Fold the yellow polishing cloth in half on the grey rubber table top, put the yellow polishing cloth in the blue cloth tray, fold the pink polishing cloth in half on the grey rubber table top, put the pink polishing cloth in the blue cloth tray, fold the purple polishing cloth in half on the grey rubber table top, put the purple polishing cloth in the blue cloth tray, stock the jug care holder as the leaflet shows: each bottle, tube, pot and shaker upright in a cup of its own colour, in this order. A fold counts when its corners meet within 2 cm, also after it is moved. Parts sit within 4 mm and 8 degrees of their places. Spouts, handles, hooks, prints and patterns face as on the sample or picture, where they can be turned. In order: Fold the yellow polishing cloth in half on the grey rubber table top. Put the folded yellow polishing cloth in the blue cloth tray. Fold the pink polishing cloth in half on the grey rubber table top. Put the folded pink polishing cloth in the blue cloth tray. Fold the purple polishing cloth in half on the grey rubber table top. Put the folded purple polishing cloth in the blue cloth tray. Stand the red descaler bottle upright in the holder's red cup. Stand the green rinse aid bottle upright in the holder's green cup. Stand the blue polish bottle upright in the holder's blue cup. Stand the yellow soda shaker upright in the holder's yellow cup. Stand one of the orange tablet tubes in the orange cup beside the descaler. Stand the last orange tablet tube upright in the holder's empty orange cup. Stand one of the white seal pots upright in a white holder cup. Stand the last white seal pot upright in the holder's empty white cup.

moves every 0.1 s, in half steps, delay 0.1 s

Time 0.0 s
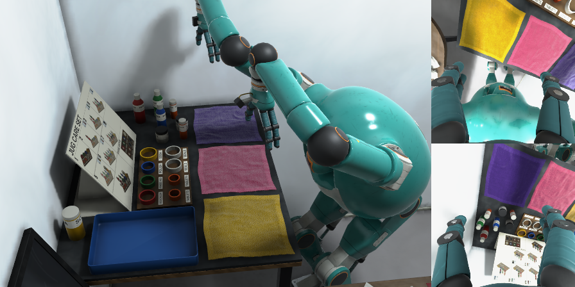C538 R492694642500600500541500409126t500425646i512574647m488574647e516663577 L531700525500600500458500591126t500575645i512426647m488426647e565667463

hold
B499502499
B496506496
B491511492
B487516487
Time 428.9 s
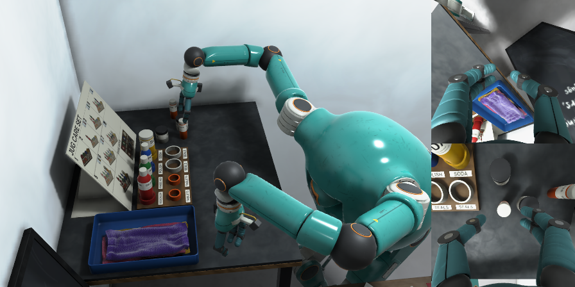C538 R470747618479598497488500599060t500461646i512538647m488538647e550706644 L507735448500600500445500417025t500521645i512480646m488479646e569687407

R499504501t500505500i500495500m500495500
R497510500
R497514500t500505500i500495500m500495500
R496518499t500505500i500495500m500495500
R496520499t500504499i500497499m500496499e497506500
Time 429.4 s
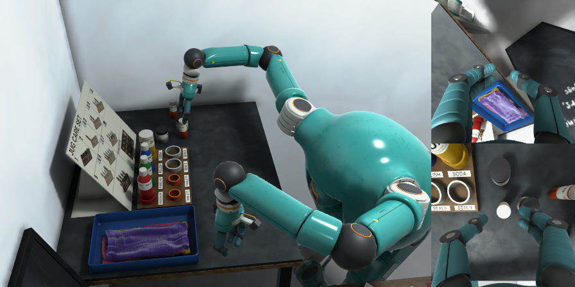C538 R469749618479598497488500599051t500466646i512533647m488534647e550706644 L507735448500600500445500417025t500521645i512480646m488479646e569687407

R494518500t500502500i500497500e494508500
R494518500t500505499i500496499m500496499
R496518499t500500501i500499500m500499500
R497516500t500499500
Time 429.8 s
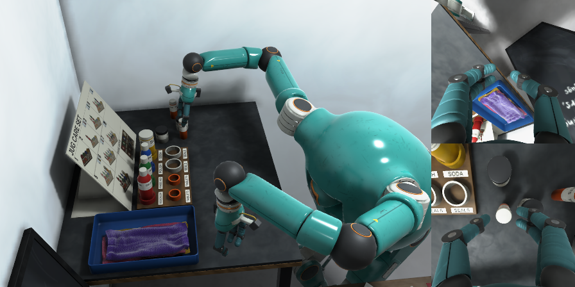C538 R468753617479598497488500599044t500469645i512530646m488530646e550707645 L507735448500600500445500417025t500521645i512480646m488479646e569687407

R497510500501502501500t500498500
R497506500
hold
hold
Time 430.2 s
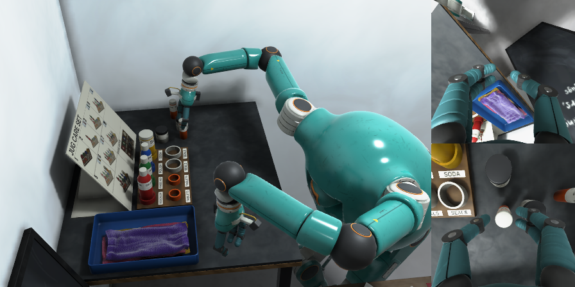C538 R467755617479598498489500599044t500469645i512529646m488530646e550707644 L507735448500600500445500417025t500521645i512480646m488479646e569687407

hold
Rt500505500i500496500m500495500
hold
Ri500496500m500495500
Rt500505500i500496500m500495500
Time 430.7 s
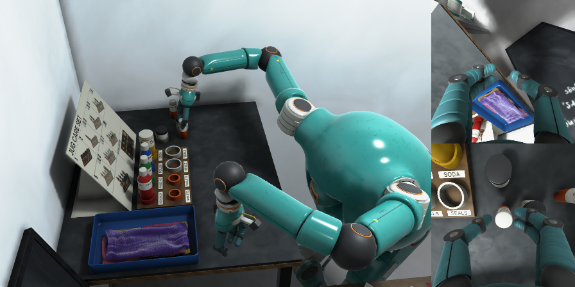C538 R467755617479598498489500599036t500473645i512526646m488525646e550707644 L507735448500600500445500417025t500521645i512480646m488479646e569687407

Rt500505500i500496500m500495500
Ri500496500m500495500
Rt500504500i500496500m500495500
Rt500504500i500496500m500495500
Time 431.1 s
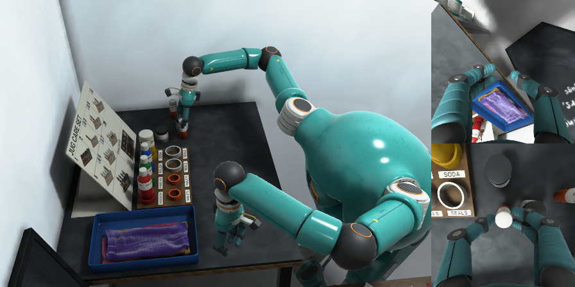C538 R467755617479598498489500599026t500478645i512522646m488520647e550707644 L507735448500600500445500417025t500521645i512480646m488479646e569687407

Rt500504500i500496500m500495500
Rt500499500i500496500m500501500
Ri500496501m500501500
Rt500503499i500499500m500497499
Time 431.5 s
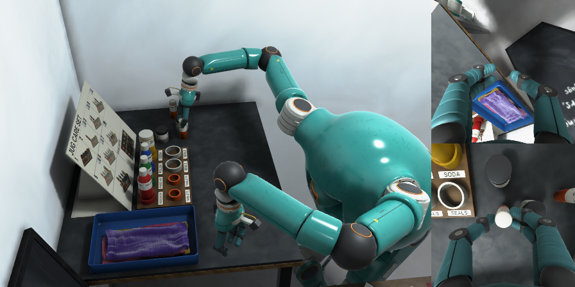C538 R467755617479598498489500599024t500478646i512519647m488519647e550707644 L507735448500600500445500417025t500521645i512480646m488479646e569687407

Rt500508498i500498499m500494498
Rt500509497i500498498m500493498
Ri500496498
Rt500508498i500495498m500493498
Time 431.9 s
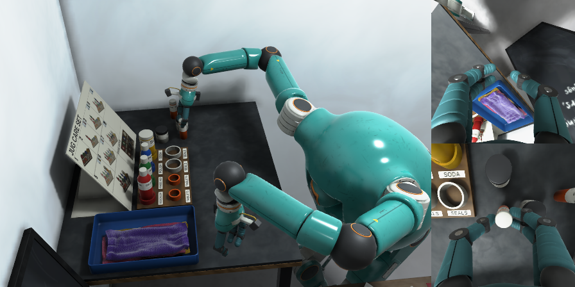C538 R467755617479598498489500599022t500480645i512519646m488519647e550707644 L507735448500600500445500417025t500521645i512480646m488479646e569687407

hold
hold
hold
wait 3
R500492500
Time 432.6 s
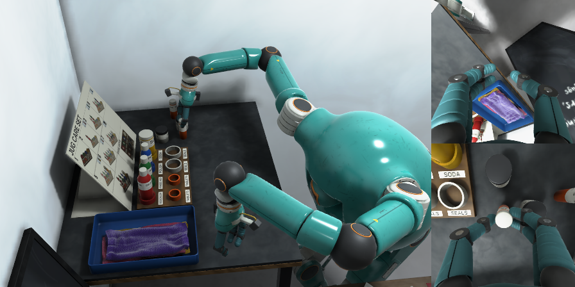C538 R467755617479598498489500599021t500480645i512518646m488519647e550707644 L507735448500600500445500417025t500521645i512480646m488479646e569687407

R500480500
R501470499500498497500
R500464497
R497460494
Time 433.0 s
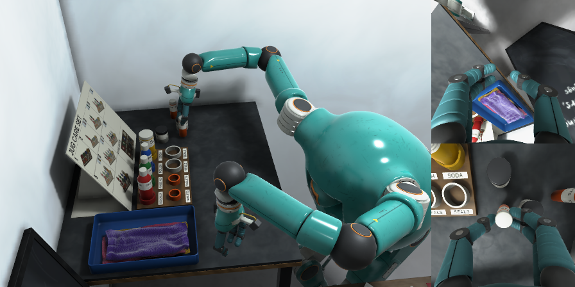C538 R467752617480598498488500599021t500480646i512518646m488519647e549706644 L507735448500600500445500417025t500521645i512480646m488479646e569687407

R497460489500504500500e486500497
R496466467500506500500t500509496i500494498m500491497
R492470446500508500500t500510496i500493498
R493476432500510500500m500490497
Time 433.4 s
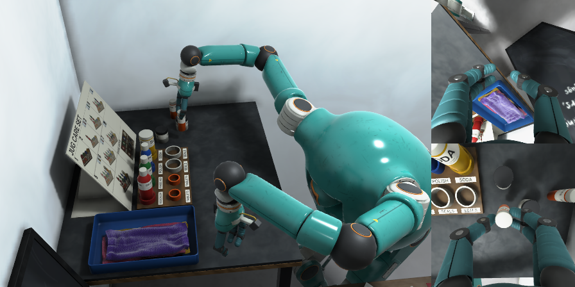C538 R467743612480598498491500600021t500481645i512518646m488519647e543704643 L507735448500600500445500417025t500521645i512480646m488479646e569687407

R494484428500510500500
R496492429500510500500t500508497i500494498m500491497
R497496431499510499500t500507498i500495499m500493498
R498498432499512499500
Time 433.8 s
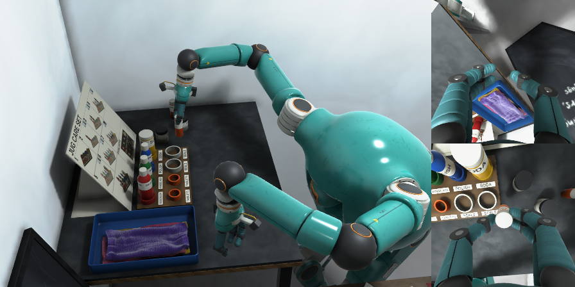C538 R466739599479598500498500600021t500481645i512518646m488519647e537701640 L507735448500600500445500417025t500521645i512480646m488479646e569687407

R500500434500512500500
R500500434500512500500
R501500432500512500500
R501498432499512501500
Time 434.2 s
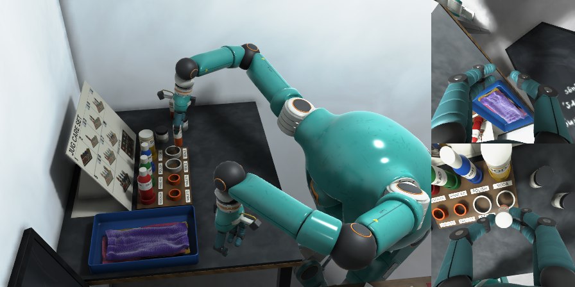C538 R465739584480598502507500600021t500480645i512518646m488519647e528699635 L507735448500600500445500417025t500521645i512480646m488479646e569687407

R500498434497512500500
R501500432499512499500
R500500434500512500500
R500500434500512500500
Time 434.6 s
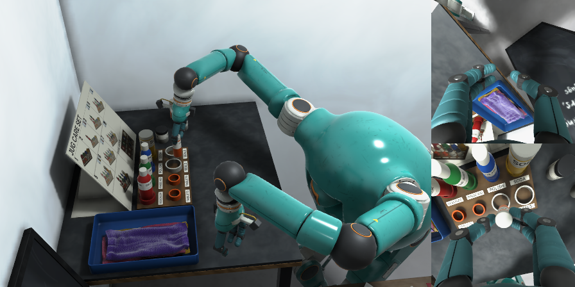C538 R466739567480598504518500598021t500480645i512518646m488519647e515696626 L507735448500600500445500417025t500521645i512480646m488479646e569687407

R500500431500512500500e454486453
R501502429500510500500
R500500428500510500500
R500504431499512499500
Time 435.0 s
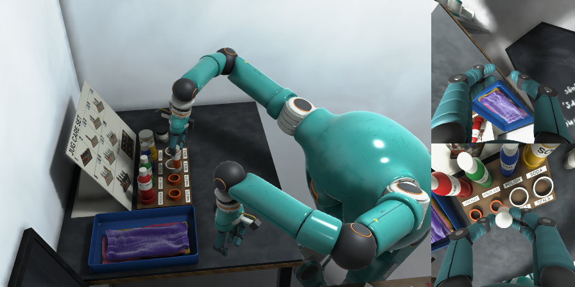C538 R466739554480598505525500597021t500480645i512518646m488519647e508694618 L507735448500600500445500417025t500521645i512480646m488479646e569687407

R500506431499512499500
R500508439500510500500
R499510450500508500500
R499514462499506501500
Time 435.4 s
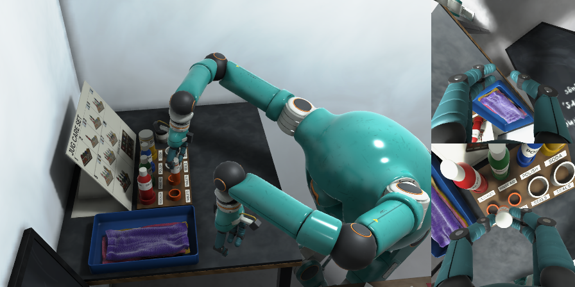C538 R466741538481598507534499594021t500480645i512518646m488519647e498693603 L507735448500600500445500417025t500521645i512480646m488479646e569687407

R496516473
R496518482500500500500
R497516489
R500510494
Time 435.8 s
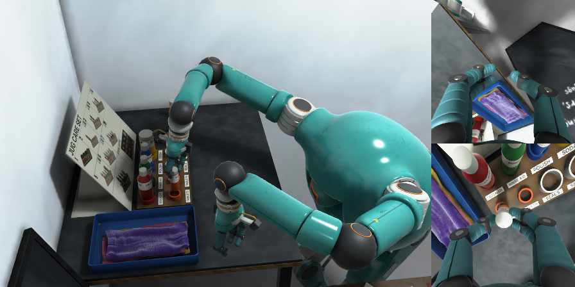C538 R465744533481598507536500593021t500480645i512518646m488519647e496693600 L507735448500600500445500417025t500521645i512480646m488479646e569687407

Re501494499
hold
hold
hold
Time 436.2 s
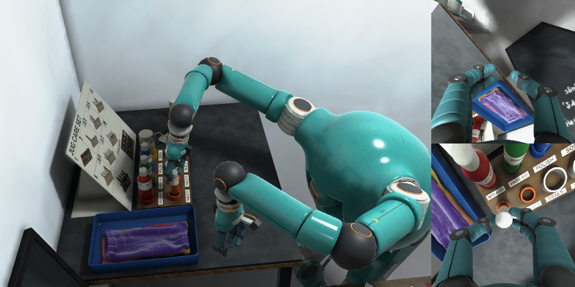C538 R465745532481598507536500593021t500480645i512518646m488519647e496693599 L507735448500600500445500417025t500521645i512480646m488479646e569687407

hold
R497500500
R494502500
R494504500500500497500
R497506500
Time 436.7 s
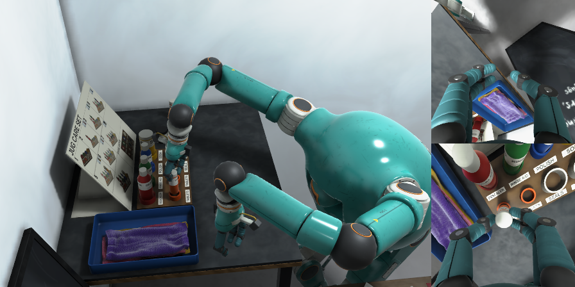C538 R464746532482598507536500593021t500480645i512518646m488519647e495693599 L507735448500600500445500417025t500521645i512480646m488479646e569687407

R499506501
R499506501
R500506500
R500506500
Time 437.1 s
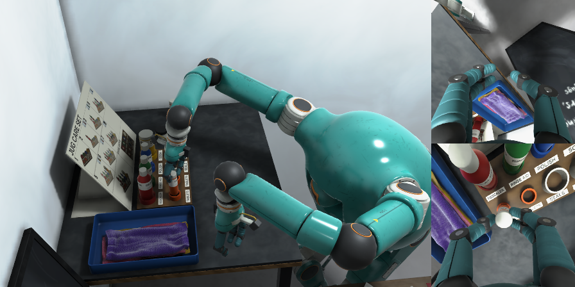C538 R464747532482598507536499593021t500480645i512518646m488519647e495693599 L507735448500600500445500417025t500521645i512480646m488479646e569687407

R500506500
R500506500
R500508500
R500508500
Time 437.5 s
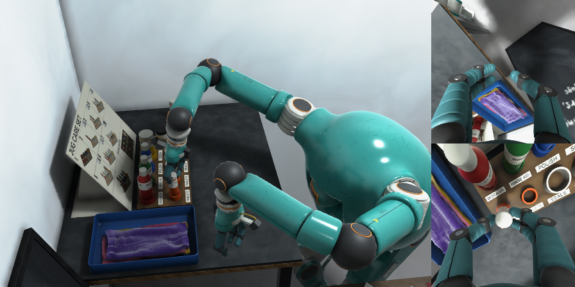C538 R464748532482598507536499593021t500480645i512518646m488519647e495694599 L507735448500600500445500417025t500521645i512480646m488479646e569687407

R500508500
R500508500
R500508500
R500508500
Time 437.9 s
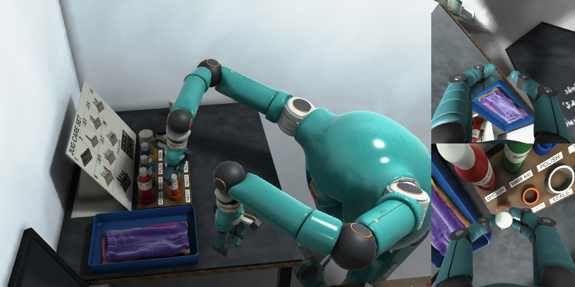C538 R464750532482598507536499593021t500480645i512518646m488519647e495694599 L507735448500600500445500417025t500521645i512480646m488479646e569687407

R500506500
R500504500
hold
R500502500
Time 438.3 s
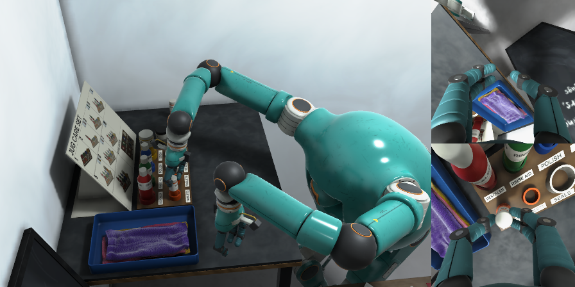C538 R464751532482598507536499593021t500480645i512518646m488519647e495695599 L507735448500600500445500417025t500521645i512480646m488479646e569687407

R500504500
R500504500
R500500500i500494498m500492498
Rt500509497i500493497
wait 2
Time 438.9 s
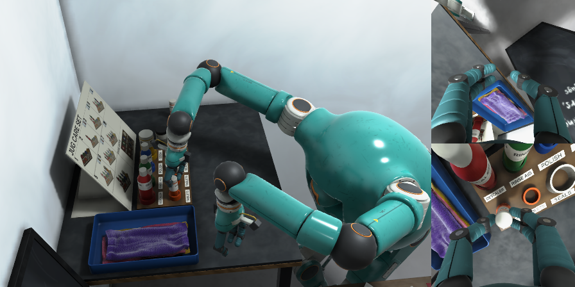C538 R464752532482598507536499593021t500480645i512518646m488518647e495695599 L507735448500600500445500417025t500521645i512480646m488479646e569687407

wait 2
Rt500507498i500495499m500493498
Rt500503499i500498499m500497499
Rt500499500i500501500m500501500
Rt500498500i500502500m500502500
Rt500497500i500503500m500503500
Rt500496500i500504500m500504500
Rt500492500i500509500m500510500
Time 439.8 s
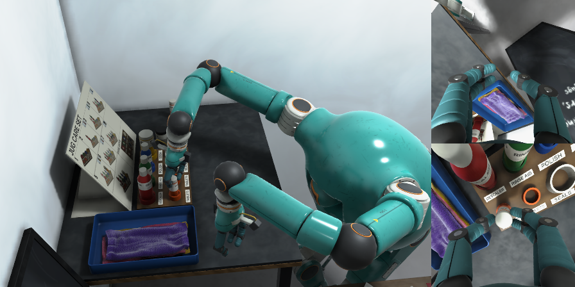C538 R464752532482598507536499593026t500477646i512520646m488521647e495695599 L507735448500600500445500417025t500521645i512480646m488479646e569687407

Rm500508500
hold
hold
hold
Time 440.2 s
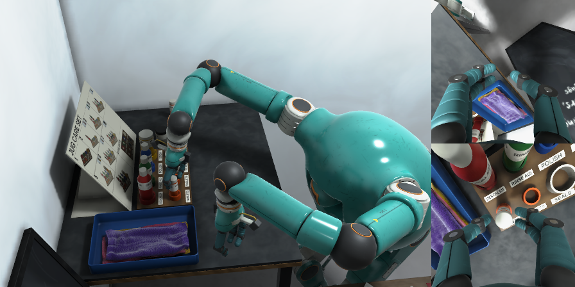C538 R464752532482598507536499593042t500470646i512529646m488529647e495695599 L507735448500600500445500417025t500521645i512480646m488479646e569687407

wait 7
R503490500
R504478499
R506466497500502503500
R507462499
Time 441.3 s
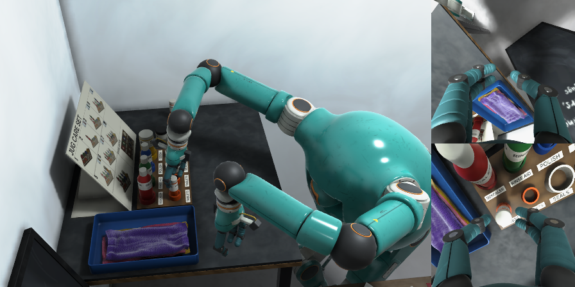C538 R464749532482598507536499593042t500470646i512529646m488529647e495694599 L507735448500600500445500417025t500521645i512480646m488479646e569687407

R508464503501500501500
R508472511501498501500
R508478534
R509480558500498500500
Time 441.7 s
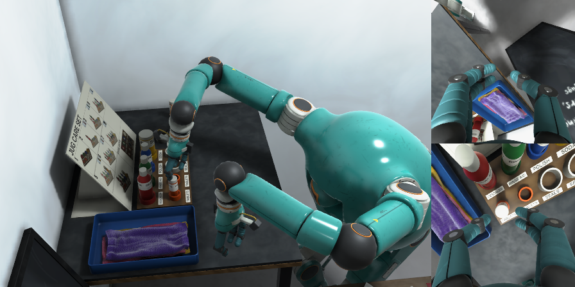C538 R466742533481598508536500593042t500470646i512529646m488529647e496692600 L507735448500600500445500417025t500521645i512480646m488479646e569687407

R507484582500498500500
R504488596500496500500
R501494596
R497496592500498500500
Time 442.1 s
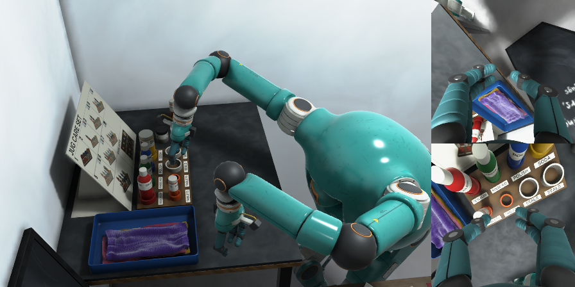C538 R467738549480598507534500594042t500470646i512529646m488529647e505694614 L507735448500600500445500417025t500521645i512480646m488479646e569687407

R496498585500496500500
R496500582501496501500
R496500579501496501500
R494500578
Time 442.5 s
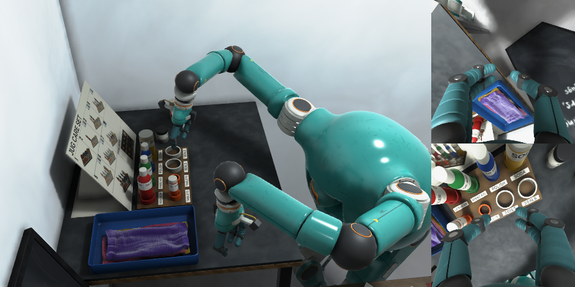C538 R467738568480598506532500595042t500470646i512529646m488529647e517696627 L507735448500600500445500417025t500521645i512480646m488479646e569687407

R494500581500496500500e547516535
R493500582
R493500579501496501500
R494500581
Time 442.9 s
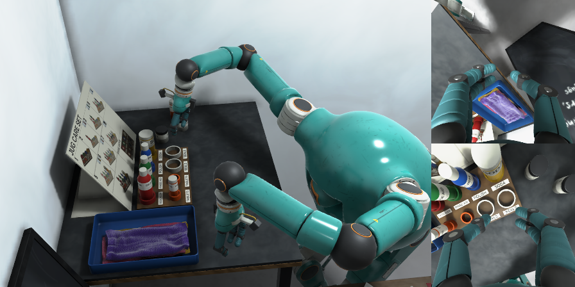C538 R465738588479598506529501596042t500470646i512529646m488529647e530700637 L507735448500600500445500417025t500521645i512480646m488479646e569687407

R493500579501496501500
R493500579
R493500579501496501500e531514515
R493500579
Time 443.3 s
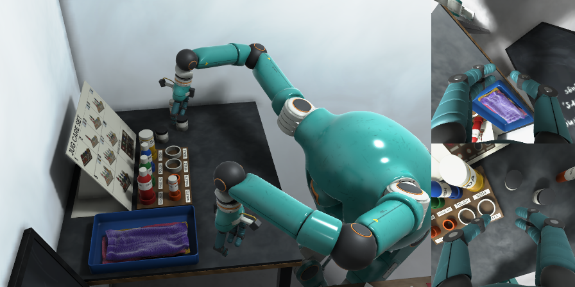C538 R464738604479598506526500596042t500470646i512529646m488529647e537701640 L507735448500600500445500417025t500521645i512480646m488479646e569687407

R492502578500496500500
R492502578
R492504578501498501500
R492508578e514510506
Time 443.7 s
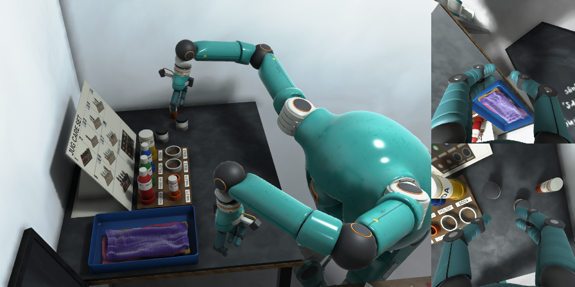C538 R462738623478598505524501597042t500470646i512529646m488529647e544703642 L507735448500600500445500417025t500521645i512480646m488479646e569687407

R490514576e507510504
R489518572e506506503
R490522565
R490522559
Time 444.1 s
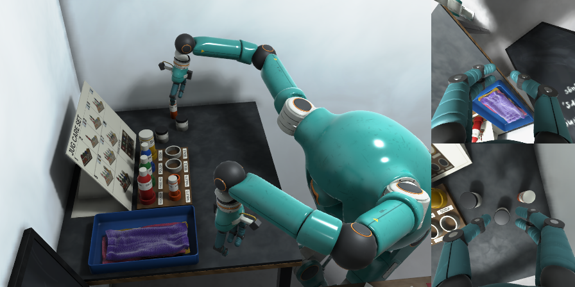C538 R460741638478597505523501597042t500470646i512529646m488529647e545704643 L507735448500600500445500417025t500521645i512480646m488479646e569687407

R492518549
R494516539
R497512528
R497508520
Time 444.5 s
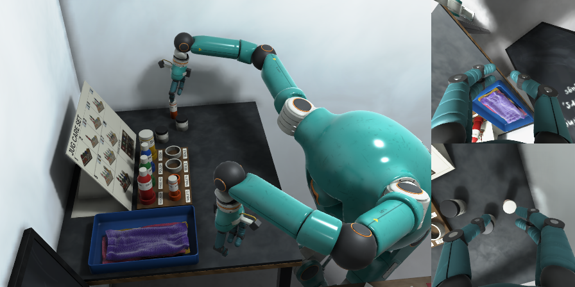C538 R458746650478597505523500597042t500470646i512529646m488529647e544704643 L507735448500600500445500417025t500521645i512480646m488479646e569687407

R498504510
hold
hold
R499504501
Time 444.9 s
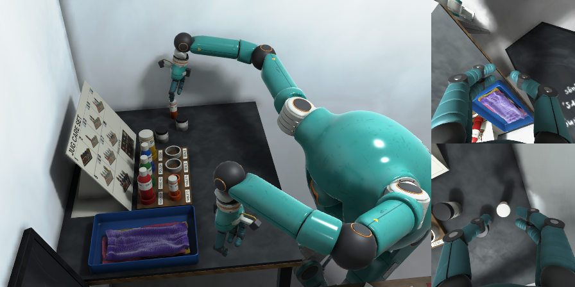C538 R458747651478597505523500597042t500470646i512529646m488529647e544704643 L507735448500600500445500417025t500521645i512480646m488479646e569687407

R497510500
R494514500
R496518501e497506500
R494520503e497508500
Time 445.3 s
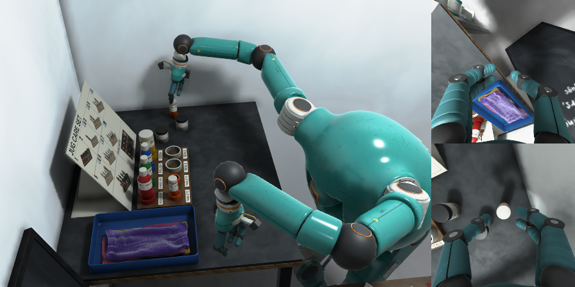C538 R457749652478597505523500597042t500470646i512529646m488529647e544704643 L507735448500600500445500417025t500521645i512480646m488479646e569687407

R494518503e497506500
R496518501
R496520501501500499500
R494516500
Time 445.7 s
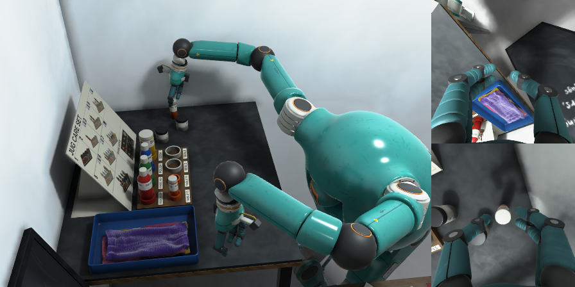C538 R456753652478597505523500597042t500470646i512529646m488529647e543705643 L507735448500600500445500417025t500521645i512480646m488479646e569687407

R496512501
hold
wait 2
Rt500505500i500496501m500494500
hold
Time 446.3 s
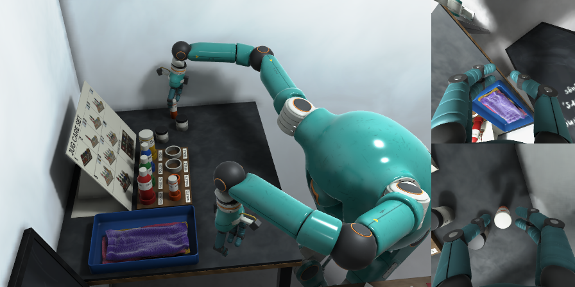C538 R455755652478597506523500597042t500470646i512529646m488529647e542705643 L507735448500600500445500417025t500521645i512480646m488479646e569687407

Rt500505500i500496500m500494500
Rt500505500i500494500m500494500
Rt500505500i500494500m500494500
Rt500505500m500494500
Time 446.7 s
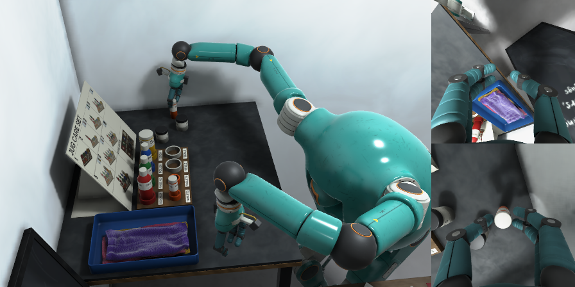C538 R455755652478597506523500597029t500477646i512523647m488522647e542705643 L507735448500600500445500417025t500521645i512480646m488479646e569687407

Rt500505500i500494500m500494500
Rt500500499i500494500m500499500
Rt500500499i500494499m500499499
Rt500502499i500499499m500497499
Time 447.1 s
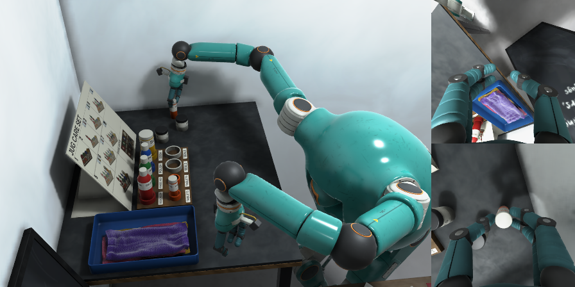C538 R455755652478597506523499597023t500478646i512517647m488519648e542705643 L507735448500600500445500417025t500521645i512480646m488479646e569687407

Rt500508498i500498499m500494498
Rt500512497i500495498m500492498
Rm500492498
Ri500493498m500491497
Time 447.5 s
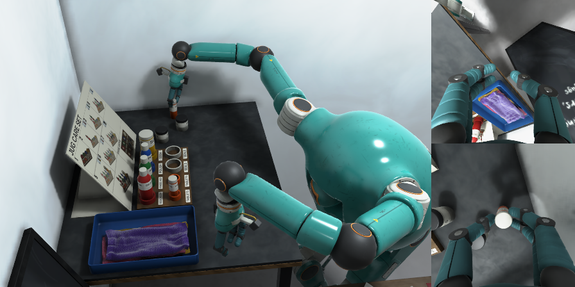C538 R455755652478597506523499597022t500480645i512517647m488519647e542705643 L507735448500600500445500417025t500521645i512480646m488479646e569687407

Rm500490497
hold
Rt500510497
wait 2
Rt500511496i500493497
Rm500490497
Ri500492497
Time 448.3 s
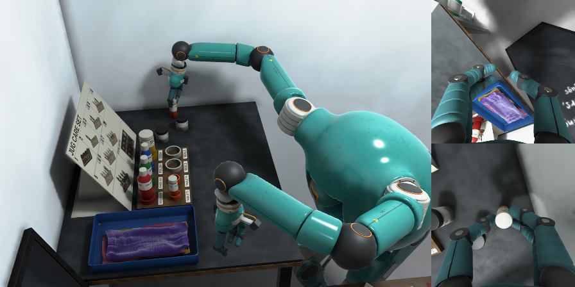C538 R455755652478597506523500597021t500480646i512517646m488519647e542705643 L507735448500600500445500417025t500521645i512480646m488479646e569687407

Rm500489497
R500496500t500512496
R500488500
R500476497m500489496
